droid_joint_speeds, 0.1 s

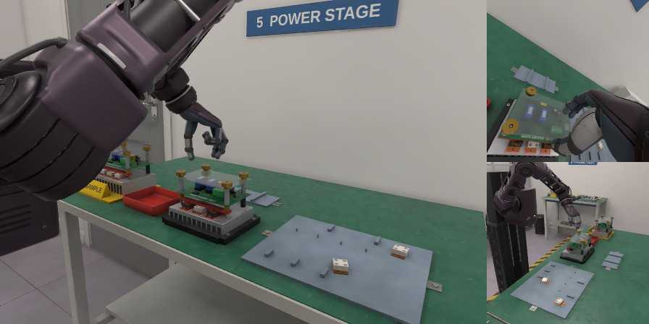R joints 136 14 -123 120 89 -72 123, 444 -25 174, -1 0 -100, 91 -42 -1, 43, tips 13 11 105, 20 66 106, 5 68 105, -9 34 56, -18 33 50. Torso joints 564. Base. Camera -59 -476 324, 80 55 -24, 57 -82 2

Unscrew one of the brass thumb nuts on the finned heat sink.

[-0.13, -0.71, -0.01, -0.66, 0.67, -0.29, 0.73, 0.66, 0.010, 0.050, -0.009, 0.000, -0.021, -0.010, 0.000, 0.020, -0.010, 0.001, -0.001, -0.010, -0.008, 0.000, -0.015, -0.001, 0.000, 0.000, 0.00]
